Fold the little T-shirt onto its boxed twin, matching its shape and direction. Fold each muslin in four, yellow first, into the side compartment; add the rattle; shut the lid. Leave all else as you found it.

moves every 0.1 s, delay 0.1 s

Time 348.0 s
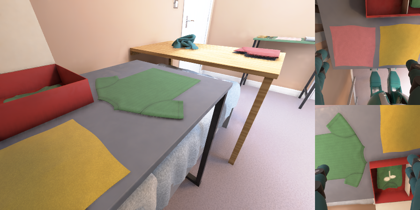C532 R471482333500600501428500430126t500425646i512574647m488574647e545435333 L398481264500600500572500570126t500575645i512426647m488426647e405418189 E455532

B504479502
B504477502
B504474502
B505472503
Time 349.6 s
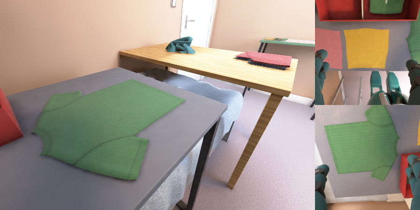C532 R472481335500600501430500429126t500425646i512574647m488574647e546434337 L401480264500600500570500571126t500575645i512426647m488426647e409418190 E455532

B507460503
B507461503
B507461504
B507460504
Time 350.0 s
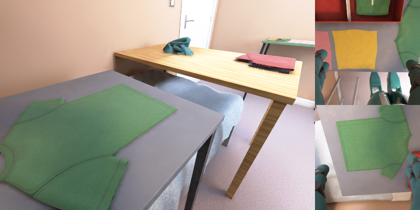C532 R471483333500600501430500429126t500425646i512574647m488574647e545436335 L399482262500600500570500571126t500575645i512426647m488426647e408419188 E455532

B507461504
B507462504
B506464503
B506465503
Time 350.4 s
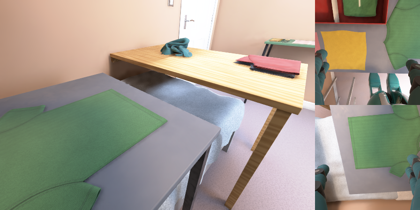C532 R473482334500600500429500430126t500425646i512574647m488574647e547435335 L401481263500600500571500570126t500575645i512426647m488426647e409419189 E455532

B506466503
B506468503
B506469503
B505471503
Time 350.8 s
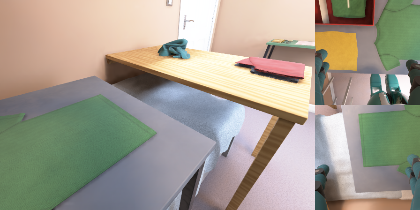C532 R471480329500600500429500430126t500425646i512574647m488574647e545433329 L398478259500600500571500570126t500575645i512426647m488426647e406416185 E455532

B504473503
B504476502
B504478502
B504480502
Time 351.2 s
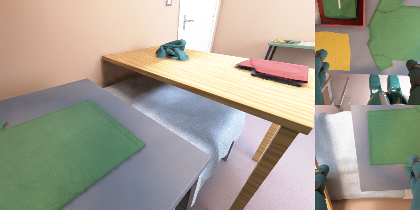C532 R471479332500600501429500430126t500425646i512574647m488574647e544432332 L398478261500600500571500570126t500575645i512426647m488426647e406415187 E455532

B503482502
B503484501
B502487501
B502490501
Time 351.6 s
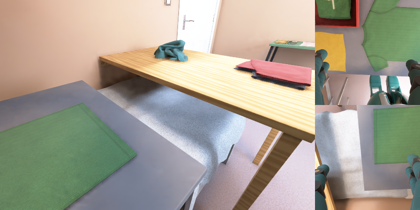C532 R470480331500600500428500430126t500425646i512574647m488574647e544433332 L397479261500600500572500570126t500575645i512426647m488426647e404417187 E455532

B501492501
B501495501
B500497500
hold
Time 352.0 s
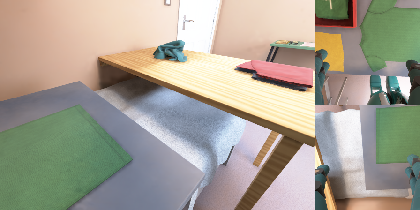C532 R469480334500600500428500430126t500425646i512574647m488574647e543433335 L396479265500600500572500570126t500575645i512426647m488426647e403416191 E455532

hold
hold
hold
hold
E504500
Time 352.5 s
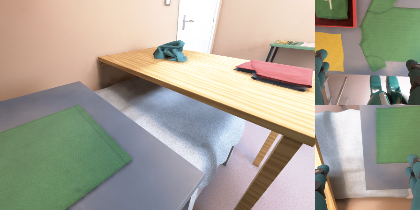C532 R469480334500600501428500430126t500425646i512574647m488574647e543433335 L396479264500600500572500570126t500575645i512426647m488426647e403416191 E455532

E523503
E554507
E588512
E614515
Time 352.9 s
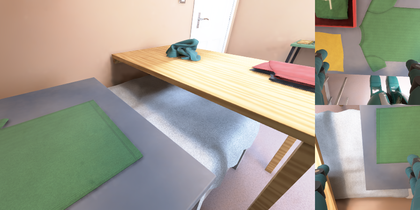C533 R474484331500600501423500436126t500425646i512574647m488574647e548437326 L396482267500600500577500564126t500575645i512426647m488426647e398420193 E465533

E625517
E618516
E594513
E558508
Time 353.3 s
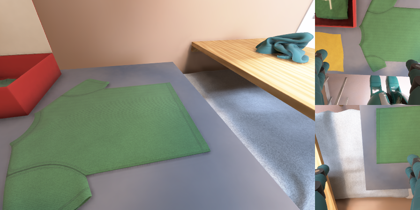C536 R530475330500600501402500481126t500425646i512574647m488574647e592428290 L431474311500600500598500519126t500575645i512426647m488426647e396411246 E494537

hold
hold
hold
hold
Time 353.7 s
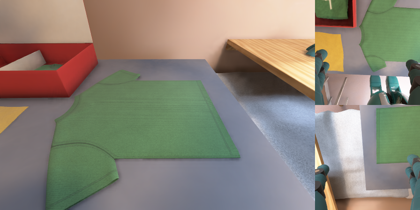C538 R552479323500600501400500500126t500425646i512574647m488574647e605432272 L451478324500600500600500500126t500575645i512426647m488426647e404416266 E500538

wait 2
R498504497t500504500i500496500m500496500 L502503495t500496500i500504500m500504500
R495508493t500512500i500488500m500488500 L504507490t500488500i500512500m500512500
R493510491 L505509487t500488500i500512500m500512500
R493511491t500510499i500490499m500490499 L506510486t500490500i500511500m500511500
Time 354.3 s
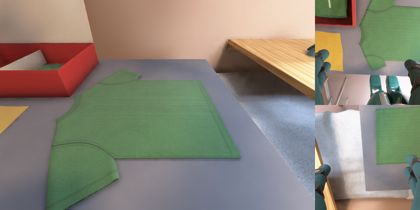C538 R551482321500600501400500500116t500433646i512566647m488566647e606433272 L452480321500600500600500500116t500567646i512434647m488434647e403416266 E500538

R493512490t500507499i500490499m500490499 L506511485t500493500i500511500m500511500
R492513489t500506500i500489500m500489500 L506513484t500494500i500511500m500511500
R491515488t500506500i500488500m500488500 L507514483t500495500i500511500m500511500
R491516488t500506500i500487500m500487500 L508515482t500494500i500511500m500511500
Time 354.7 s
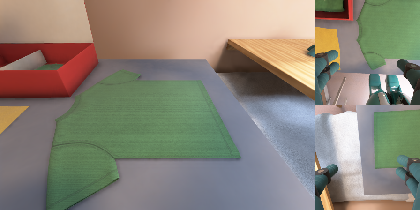C538 R547488316500600501400500500091t500443646i512551647m488551647e607435272 L455486314500600500600500500091t500557646i512449647m488449647e401416264 E500538

R491517488t500507500i500488500m500488500 L508517481t500493500i500511500m500511500
R491518488t500508500i500488500m500488500 L507518481t500492500i500511500m500511500
R491519487t500509500i500488500m500488500 L507518481t500491500i500512500m500512500e500499499
R491520487t500509500i500489500m500489500 L508519481t500491500i500512500m500512500e501499500
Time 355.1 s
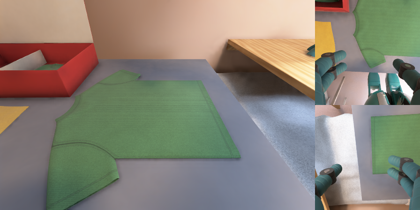C538 R544495311500600501400500500071t500450646i512539647m488539647e607437272 L458493307500600500600500500073t500550646i512460647m488460647e400416264 E500538

R491520487t500509500i500495500m500495500 L509520481t500491500i500505500m500505500e501501502
R491523487t500509500i500496500m500496500 L508523480t500492500i500505500m500505500e502503504
R491523488t500512500 L508522481t500489500e503502504
R491521488t500505499i500495499m500495499 L508522481t500498499i500504499m500504499e505502505
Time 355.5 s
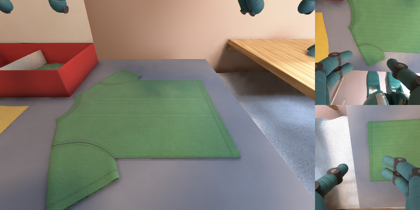C538 R539505305500600501400500500050t500463646i512531647m488531647e607440274 L462503298500600500600500500052t500538646i512469647m488469647e401417265 E500538

R492523488t500502500i500499500m500499500 L507524481t500491498i500509498m500509498
R493525489t500503500i500498500m500498500 L507525482t500498500i500501500m500501500
R493524490t500511498i500493499m500493499 L507524483t500490498i500505499m500505499
R494524490t500502500i500499500m500499500 L507524483t500499501i500496501m500496501
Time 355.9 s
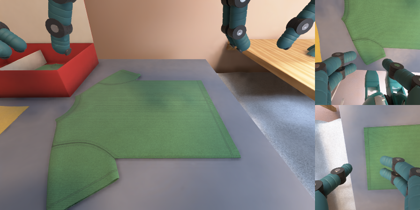C538 R536514301500600500400500500044t500467645i512528646m488528646e605445276 L465512291500600500600500500042t500532645i512474646m488474646e404419269 E500538

R494523490t500500501i500503500m500503500 L507524484
R495523491t500497501 L506524485t500502501e512506511
R496521492e496507504 L505522488e511505510
R495519493e489488504 L504519490e510506509
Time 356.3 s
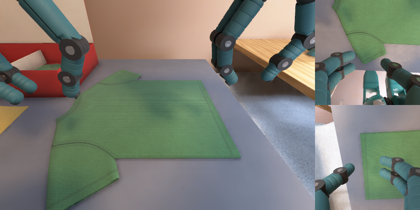C538 R534525296500600500400500500043t500469645i512529646m488529646e604449278 L468524284500600501600500500043t500531646i512471647m488471647e409421273 E500538

R495517494499499500500e477461503 L504517490e509507509
R496516494e465445502 L503517491e508508509
R498515495e459447500 L503516492e508508509
R499517495500501500500e454456500 L503518492499500500500e509510509
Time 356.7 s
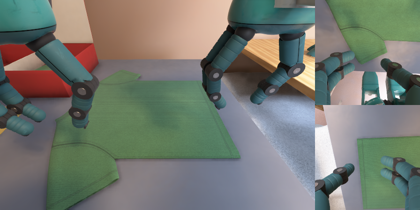C538 R532532294500600499400500499044t500469645i512530646m488530646e590430280 L469530280500600500600500500043t500531646i512471647m488471647e413425277 E500538

R499519496e450466500 L504520492e510511511
R499520496e450476501 L503521492e511513510
R499520495e453487502 L503521491e509514511
R498516496e458491500 L503518493e508513509
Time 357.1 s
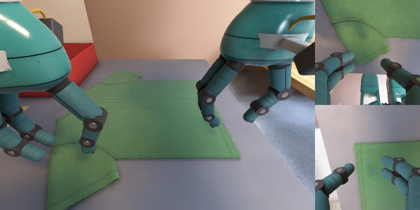C538 R532540292500600499400500500044t500469645i512530646m488530646e569419280 L471539277499600500600501500043t500531646i512471647m488471647e417430282 E500538

R499518496e463498502 L502519493e508515509
R499514498e471501501 L502515496e506512507
R499513498 L502515496e506512506
R499510498 L502511496
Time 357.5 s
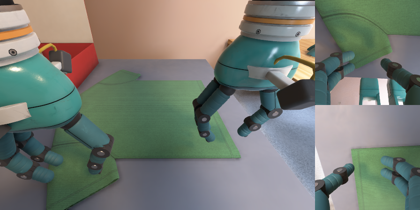C538 R531546291500600500400500500044t500469645i512530646m488530646e556419281 L472546275500600500600500500043t500531646i512471647m488471647e421436285 E500538

hold
R500502499
L500500501
hold
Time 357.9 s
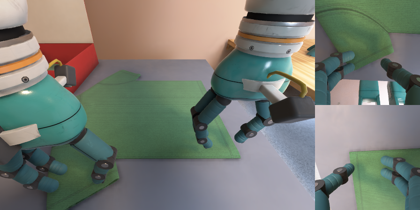C538 R531549291500600500400500500044t500469645i512530646m488530646e555420281 L472548274500600500600500500043t500531646i512471647m488471647e421437286 E500538

hold
R500501500 L499502500
R500504500 L499504501
R500506501 L499506501
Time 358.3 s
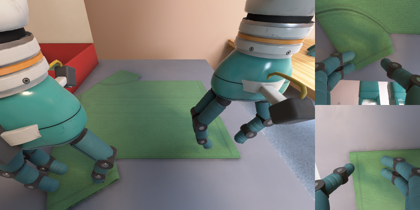C538 R531549291500600500400500500044t500469645i512530646m488530646e554421281 L472549274500600500600500500043t500531646i512471647m488471647e421438286 E500538

R500506501499500500500 L498507500
R500504501 L498508500500500499500
L499508501
hold
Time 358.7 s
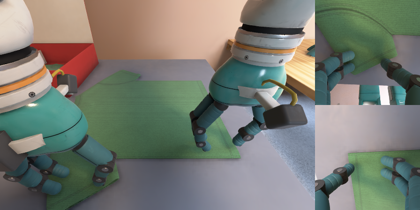C538 R531551291500600499400500500044t500469645i512530646m488530646e555423282 L471553274501600500600499500043t500531646i512471647m488471647e420441286 E500538

hold
hold
R500501500 L500501500
R500502500 L499502500
R500502500 L499502500
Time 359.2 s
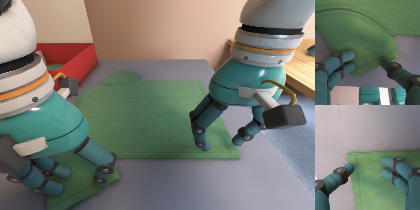C538 R531551291500600499400500500044t500469645i512530646m488530646e555423283 L471553274501600500600499500043t500531646i512471647m488471647e420442287 E500538

R500502500 L500502500
R500503500 L500503500
R500503500 L500503500
R500502500 L500503500
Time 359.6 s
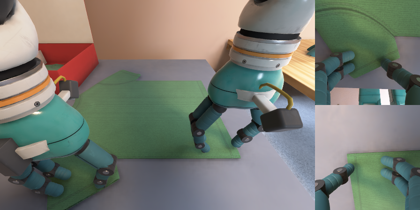C538 R531552291500600499400500500044t500469645i512530646m488530646e554424283 L471554274500600500600500500043t500531646i512471647m488471647e420443287 E500538

R500502500
R500503501 Li500499500
R500503501499500500500 Lm500499500
R500502501
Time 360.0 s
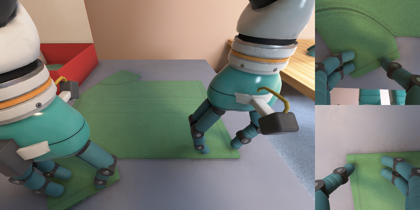C538 R531554291500600498400500500044t500469645i512530646m488530646e554425284 L471554274500600500600500500043t500531646i512470646m488470646e421443287 E500538

hold
R500500500
hold
Li500499501
hold
Lt500501500
R500500500501498500500
R500500500501495500500
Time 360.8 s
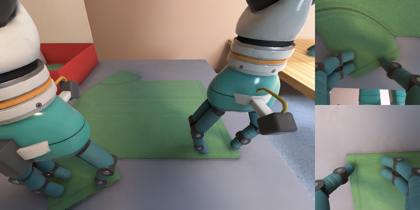C538 R531554291500600498400500499044t500469645i512530646m488530646e554425284 L471554274500600500600500500044t500531645i512470646m488470646e421443287 E500538

R500500500501492500500e500500500 Lm500499501
R500501500501491500500e502501501
R501501500502491500500e500499500
R500500500502492500500
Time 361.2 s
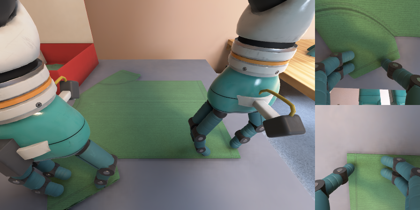C538 R531554291500600500401500488044t500469645i512530646m488530646e554425284 L471554275500600500600500500044t500531645i512470646m488470647e421443287 E500538

R500499500501494500500
R500500500
hold
hold
